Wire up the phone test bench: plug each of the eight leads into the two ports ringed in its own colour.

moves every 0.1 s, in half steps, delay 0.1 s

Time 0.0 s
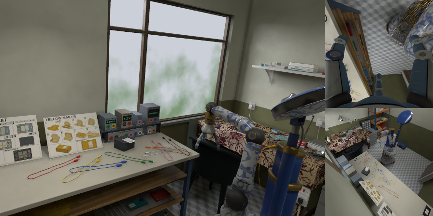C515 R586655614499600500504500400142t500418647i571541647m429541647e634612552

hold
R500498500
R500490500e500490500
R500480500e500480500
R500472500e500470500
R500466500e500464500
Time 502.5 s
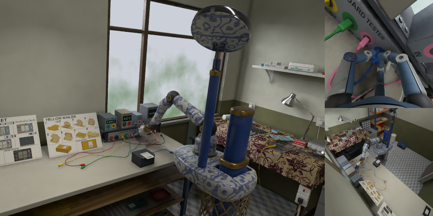C515 R462693740446554565563475573008t500483645i503502639m490511644e528593666

R492502511
R492504511
R492504514
R490504516i486492489m523481482
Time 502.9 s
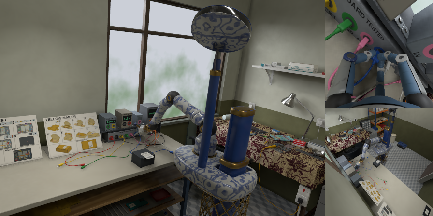C515 R462693740446554565563475573008t500484645i503502639m490512644e528593666

hold
R489504514
R489504514
R489504517
hold
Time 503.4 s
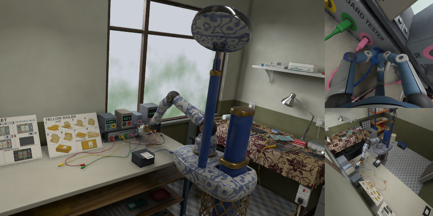C515 R462693740446554565563475573007t500484644i502502638m490512644e528593667

hold
R490504513
hold
Rt500520489i490493493m521481483
R492504511t500518491i492494495m519483486
R494504508t500513494i494496497m514488491
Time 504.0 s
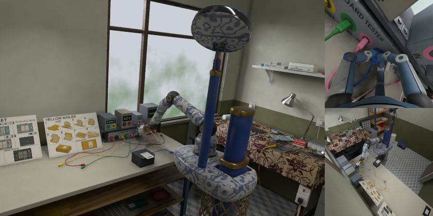C515 R462693741446554565563475573006t500484644i501502637m491512644e528593667

Rt500505498i498499499m505495497
Rt500500499i500500499m500500501
Rt500499500i501501500m499500500
Rt500499500i502501501m499500500
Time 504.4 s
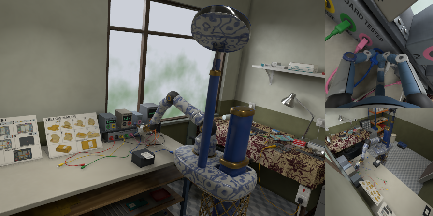C515 R461693741446554565563475573008t500482645i501502637m490513644e528593667

Rt500499500i502501501m499500500
R500500500m499500500
hold
R506500494t500500499m499499499
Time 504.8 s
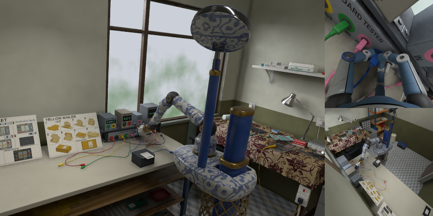C515 R461694742446554565563475573012t500481645i503503638m489514644e528594667

R524502470507498499500e494486486
R541504448514494497500t500496502i511506509m495495502e489480477
R530506462518492496500t500496502i509505509m496495503e484496482
R507508490521492496500t500496502i507503507e482518490
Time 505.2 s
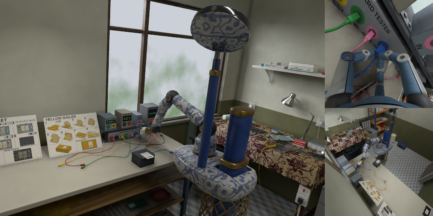C515 R467694735445550567561469573017t500479645i508505643m486511645e527592665

R497510503521494496500i500499502m502498501e482526496
R499508501520494497500i496497500m504498500e486524497
R501506501m505498500e490516499
R500506500m505498500e496512501
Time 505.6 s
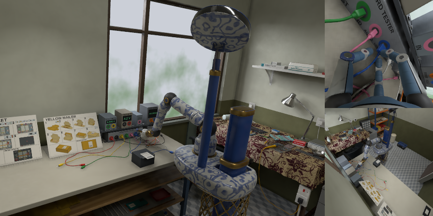C515 R467696735443542571557458571018t500476647i510506647m487508647e523596663

R499502501m504497500
Rt500507498i493496496m507496496
Ri493496496
R499498501
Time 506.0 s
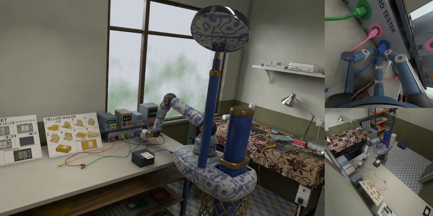C515 R466696735443541571557457571012t500477646i508504646m492505646e523597663

R499496501t500503499i494497497m503498498
R497494503
R496492504t500498502i503503502m499502502
R494492506t500501502i504503502m497504502
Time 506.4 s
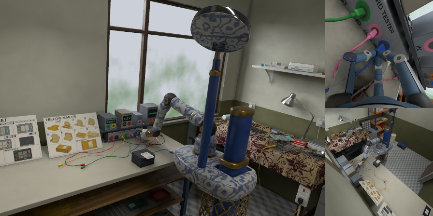C515 R466695735443542571557457571004t500483644i505502644m492502644e523596663

R493494507m498504502
R490498513t500504501
R489498514t500505500m500504501
R487498516t500505500m500505502
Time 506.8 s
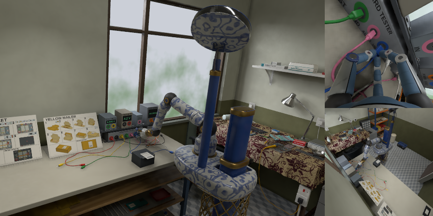C515 R466695736443542571557458571009t500484647i509505646m488501645e523596663

R486498517t500504498i496498498m504504500
R486498520t500506497i493496496m508502498
R486496520
R484496521
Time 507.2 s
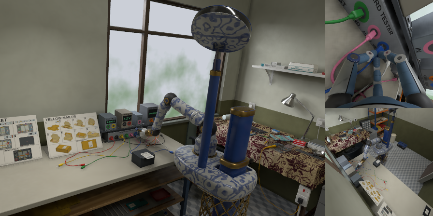C515 R465695736443543570556458571005t500487646i504502644m487501644e523596663

hold
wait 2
R486492520
R486490520
R486488520
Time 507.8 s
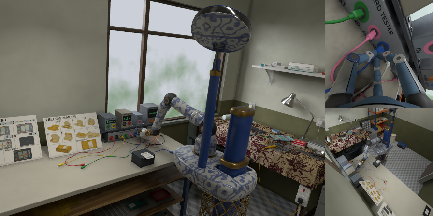C515 R465695736443543570556458571004t500487646i503501643m487501644e524596663

R486488520
R486488520
R489490520
hold
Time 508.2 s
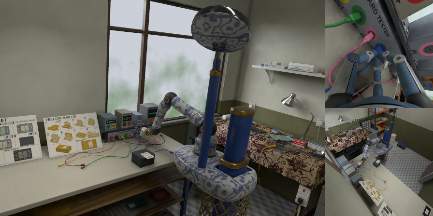C515 R465693737443543570556458571002t500487646i503501643m489501643e524595663

Rm506501500
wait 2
R494498511t500504498i500501500m504501500
R496498507t500498499i507504502m498505501
R499498504t500492500i514508503m492508503
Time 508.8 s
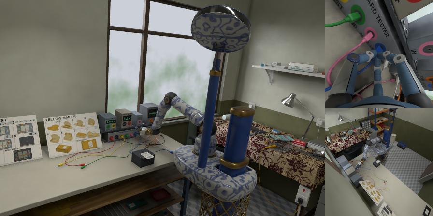C515 R465693737443542570556458571003t500487646i504502643m489501644e524595663

R500496500t500491501i515509503m490509503
R508494492t500491501m490510504
R514490483t500496500m496505501
R514480483499500496500t500499500
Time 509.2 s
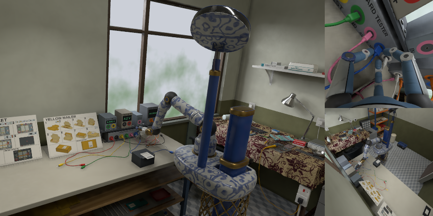C515 R466692736443542571557458571028t500477647i518510646m480510647e524594663

R510474487494500492500
R514466491490500487500
R523466497486502483500t500503500i497499500m502499500
R535478513483504483500t500505500i496498500m504498500
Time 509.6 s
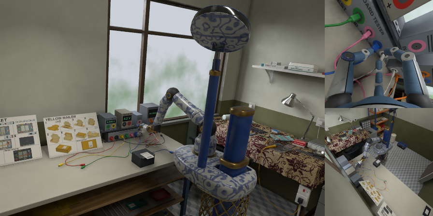C515 R469687734445547569554457572030t500477647i520511647m480512647e527586660

R544494527479506484500t500505500i496497500
R550502535477506483500t500505500i495497500m504497500
R550502538477506483500t500505500i495497500m504497500
R550504538476506484500t500505500i495497500m504497500
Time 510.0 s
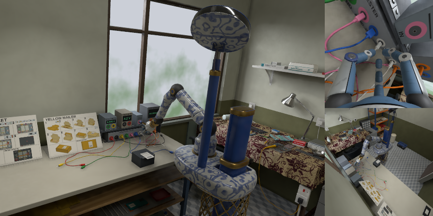C515 R479685739456565562551462577018t500483647i515508647m484509647e533579661

R547508538477506486500t500505500i495497500m505498500
R531514534479506487500t500505500i496498500m505498500
R511520528483504489500t500501499i498499499m501500499
R499524521489502492500t500504498i494496497m506496497
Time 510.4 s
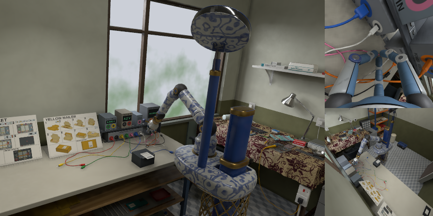C515 R487688746465577553551468580008t500489647i510506647m489507647e539579667

R494520514492500494500t500501500i499500500m502499500
R496512507t500503499i496498498m504497498
Rt500507497i491495495m508495495
Rt500499501i501501501m500500501
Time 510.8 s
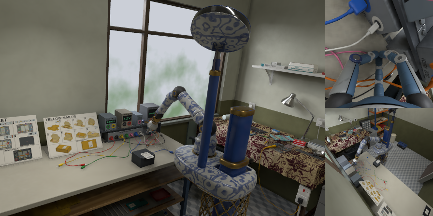C515 R487692749469582548550471582001t500491646i507504646m493504645e538584670

Ri502501501m499501502
Rm498501502
hold
R499500501
R492508508
R486516514
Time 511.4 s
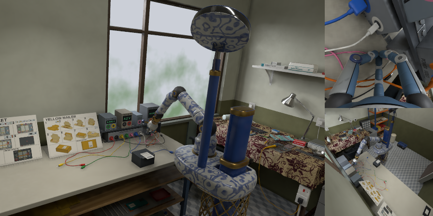C515 R486692750469582548550471581003t500490647i508505646m491505647e538585670

R486520517
R487522516
R493524510
R496524504m501500500
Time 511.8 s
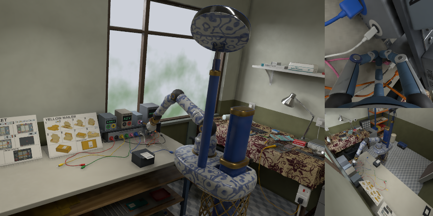C515 R484697753469582548550471582003t500490647i508505646m491505647e536590672

R497522503
R499518501
R500512500
hold
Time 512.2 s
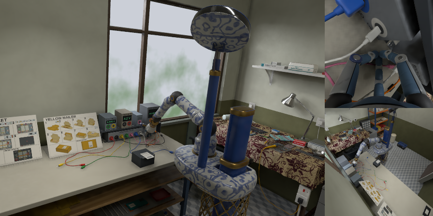C515 R483701753469582548550471582002t500491646i508505646m492505647e535594673

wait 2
R501502501m499499500
R506500494
R510500484t500498501
R516500476
